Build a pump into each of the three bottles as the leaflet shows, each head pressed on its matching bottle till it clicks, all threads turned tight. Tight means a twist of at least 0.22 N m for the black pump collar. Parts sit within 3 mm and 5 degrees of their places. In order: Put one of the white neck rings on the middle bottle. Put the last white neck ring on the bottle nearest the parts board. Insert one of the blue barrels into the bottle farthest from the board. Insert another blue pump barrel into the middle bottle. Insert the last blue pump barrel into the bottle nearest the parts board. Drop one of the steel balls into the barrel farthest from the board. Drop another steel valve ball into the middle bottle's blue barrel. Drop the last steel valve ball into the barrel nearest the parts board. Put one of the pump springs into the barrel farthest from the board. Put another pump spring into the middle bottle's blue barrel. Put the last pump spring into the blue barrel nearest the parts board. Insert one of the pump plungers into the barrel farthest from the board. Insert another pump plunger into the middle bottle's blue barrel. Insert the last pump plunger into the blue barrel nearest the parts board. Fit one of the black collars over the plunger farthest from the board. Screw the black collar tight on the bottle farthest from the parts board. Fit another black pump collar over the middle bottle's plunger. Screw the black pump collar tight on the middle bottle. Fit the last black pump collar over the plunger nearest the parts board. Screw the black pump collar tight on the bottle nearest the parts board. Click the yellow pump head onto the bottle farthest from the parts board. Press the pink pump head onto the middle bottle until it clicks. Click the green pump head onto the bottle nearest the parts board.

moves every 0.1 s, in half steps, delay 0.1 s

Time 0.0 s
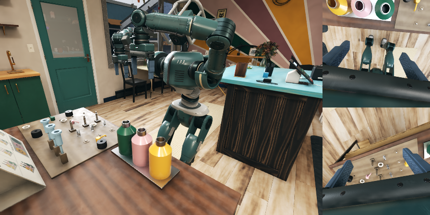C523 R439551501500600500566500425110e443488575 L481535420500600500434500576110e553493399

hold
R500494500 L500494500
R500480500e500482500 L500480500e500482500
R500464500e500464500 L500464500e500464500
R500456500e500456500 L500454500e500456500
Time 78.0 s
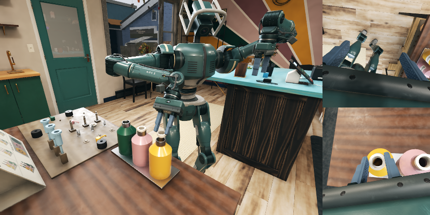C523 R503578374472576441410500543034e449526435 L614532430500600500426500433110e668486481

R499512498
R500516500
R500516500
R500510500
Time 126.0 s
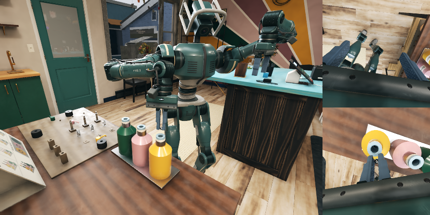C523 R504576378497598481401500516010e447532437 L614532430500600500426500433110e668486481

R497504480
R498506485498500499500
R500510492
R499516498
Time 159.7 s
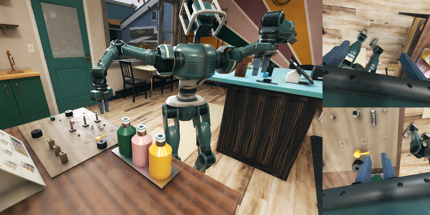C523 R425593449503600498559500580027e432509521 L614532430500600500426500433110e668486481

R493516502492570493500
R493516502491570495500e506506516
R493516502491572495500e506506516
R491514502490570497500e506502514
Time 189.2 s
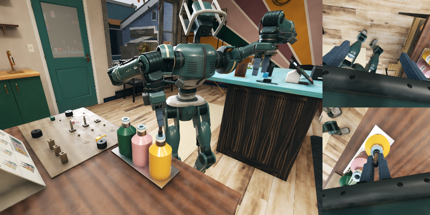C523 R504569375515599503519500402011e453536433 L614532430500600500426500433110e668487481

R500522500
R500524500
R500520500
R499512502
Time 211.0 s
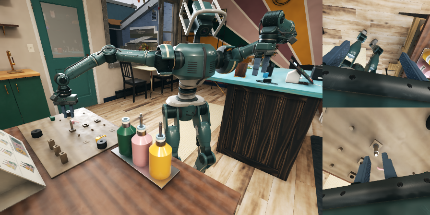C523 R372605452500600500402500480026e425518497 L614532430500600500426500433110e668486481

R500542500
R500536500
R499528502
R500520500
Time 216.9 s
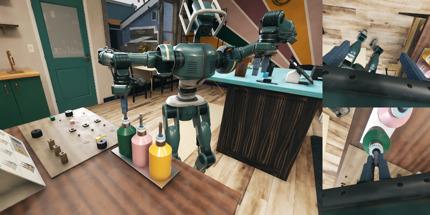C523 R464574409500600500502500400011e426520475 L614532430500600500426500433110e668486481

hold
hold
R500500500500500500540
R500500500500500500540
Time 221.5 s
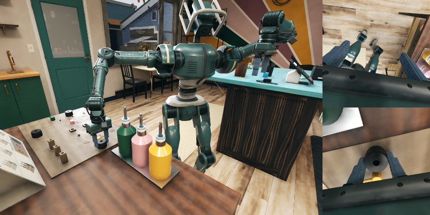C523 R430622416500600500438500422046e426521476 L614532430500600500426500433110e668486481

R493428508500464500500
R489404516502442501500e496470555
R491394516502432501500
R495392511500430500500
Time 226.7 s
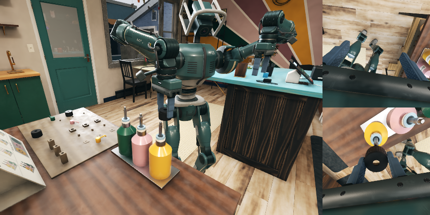C523 R503560376500600500446500584046e460491435 L614532430500600500426500433110e668486481

R483506493
R491508495
R497514497
R500524500
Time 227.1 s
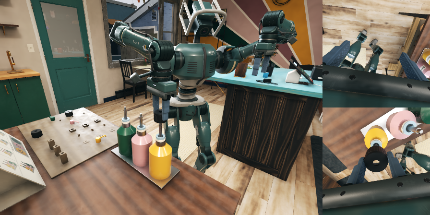C523 R500562375500600500446500584046e459493435 L614532430500600500426500433110e668486481

R502534501
R500542500
R500546500
R500546500
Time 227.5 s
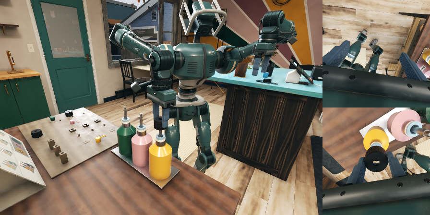C523 R500569375500600500446500584046e459495434 L614532430500600500426500433110e668486481

R499546502
R500542500
R500536500
R500526500
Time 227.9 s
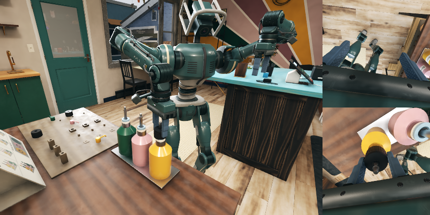C523 R500579375500600500446500584046e459498432 L614532430500600500426500433110e668486481

R500518500
R500510500
hold
hold
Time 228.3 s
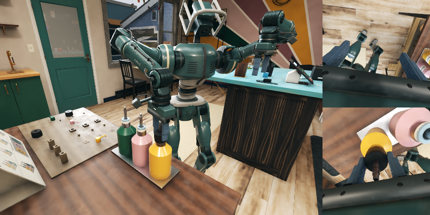C523 R500582375500600500446500584046e460500431 L614532430500600500426500433110e668486481

R500500500500500500500
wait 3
R500500500500500500511
hold
hold
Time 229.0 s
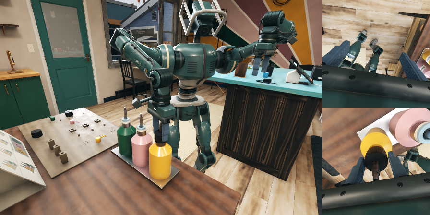C523 R500582375500600500446500584055e460500431 L614532430500600500426500433110e668486481

hold
R500500500500498500500
R498502499500468500500
R498502499500430500500
R498502499500410500500e502498499
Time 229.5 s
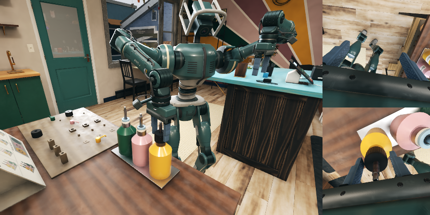C523 R500582375500600500432500574057e460500431 L614532430500600500426500433110e668486481

R500500500500406500500
R500498500500404500500
R500498500500406500500
R500498500500404500500
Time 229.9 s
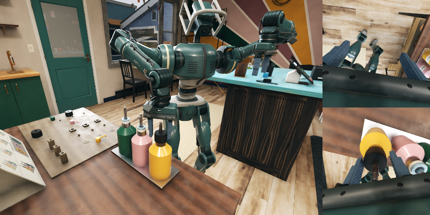C523 R500582375500600500401500512057e459501431 L614532430500600500426500433110e668486481

R500500500500406500500
R500500500500436500500
hold
R500500500500496500500
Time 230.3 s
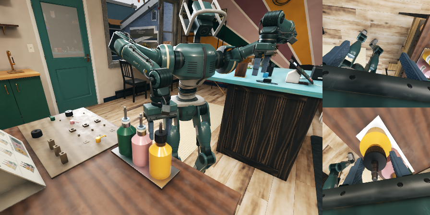C523 R500582375500600500409500458057e458503431 L614532430500600500426500433110e668486481

hold
R500500500500500500495
hold
R500500500500502500495
R500500500500502500495
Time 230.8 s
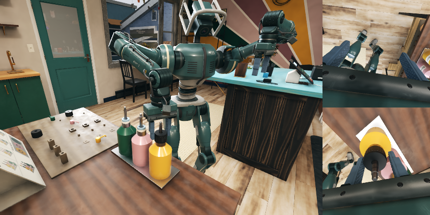C523 R500582375500600500409500458052e458503431 L614532430500600500426500433110e668486481

R498500499500500500495
R496500499500500500495
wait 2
R496500499499502502495
R496500499500536500500
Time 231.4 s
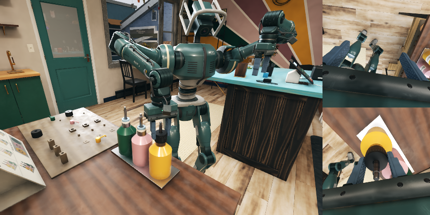C523 R500582375500600500409500458047e458503431 L614532430500600500426500433110e668486481

R494500498500580500500
R494500498499606502500
R495500496499612502500
R495500496500612500500
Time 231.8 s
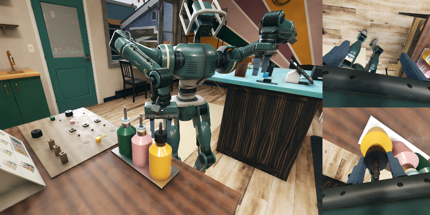C523 R500582375501600500400501505047e459501431 L614532430500600500426500433110e668486481

R494500498500612500500
R494500498502612501500
R494500498502612501500
R494500498499612502500
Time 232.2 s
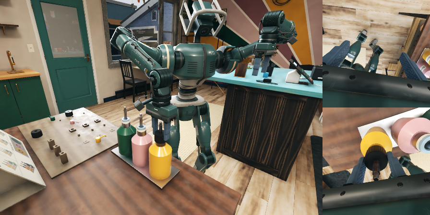C523 R500582375501600500436500577047e461498431 L614532430500600500426500433110e668486481

R492500498499612502500
R492500498501612502500
R492500498501614502500e521476498
R494500498500612500500e523474500
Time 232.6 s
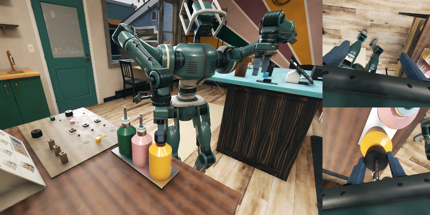C523 R500582375501600500512500599047e463495431 L614532430500600500426500433110e668486481

R494500498500612500500e515484500
R494500498500612500500e506494500
R494500498502612501500e502498499
R494500498502612501500e501502498
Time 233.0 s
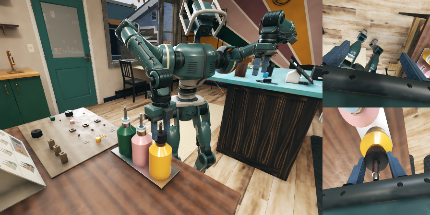C523 R500582375501600500581500558046e466491431 L614532430500600500426500433110e668486481

R494500498500612500500e496504501
R494500498500612500500
R494500498500612500500e498502499
R494500498500612500500
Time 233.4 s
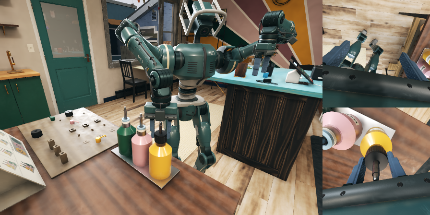C523 R500582375500600500598500481046e467491431 L614532430500600500426500433110e668487481

R494500498500612500500e498502499
R494500498500612500500e498502501
R494500498500612500500e494506500
R494500498500612500500
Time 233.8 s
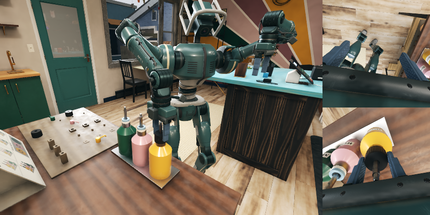C523 R500582375500600500552500415046e467492431 L614532430500600500426500433110e668487481

R494500498500612500500e498500499
R494500498499612502500
R494500498499610502500
R494500498499576502500
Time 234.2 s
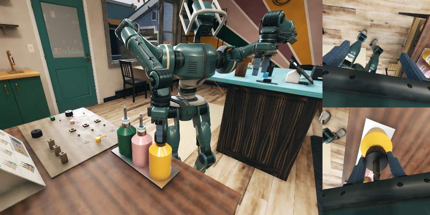C523 R500582375501600500473500404046e467491431 L614532430500600500426500433110e668486481

hold
hold
R494500498500502500500
R494500498500502500504
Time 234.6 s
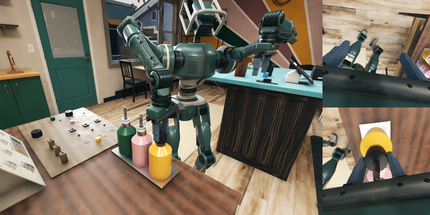C523 R500582375500600500444500417046e469489431 L614532430500600500426500433110e668486481

R500500500500500500500
hold
hold
hold
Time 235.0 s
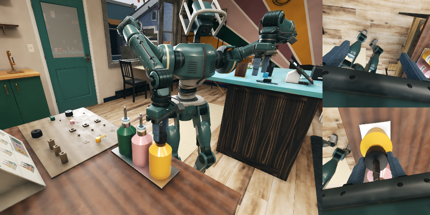C523 R500582375501600500443500418046e469489431 L614532430500600500426500433110e668486481

R498500499500500500511
hold
hold
hold
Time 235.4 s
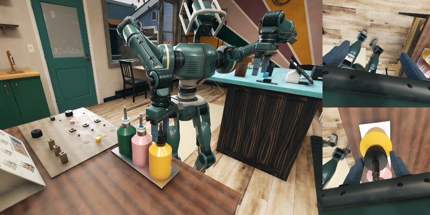C523 R500582375501600500443500418057e469489431 L614532430500600500426500433110e668486481

hold
R500500500499470502500
R500500500499424502500
R498500499500394500500
R498500499500386500500
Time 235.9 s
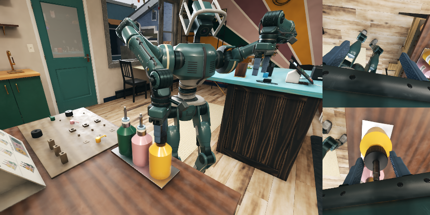C523 R500582375500600500477500403057e467491431 L614532430500600500426500433110e668486481

R500500500500384500500
R502500501500384500500
R500500500500384500500
R499500502500384500500
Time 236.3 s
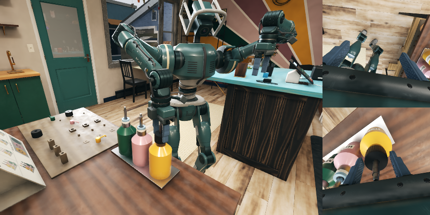C523 R500582375500600500558500419057e463495431 L614532430500600500426500433110e668486481

R500500500500384500500
R500500500499384502500
R501500498500384500500
R500500500500384500500
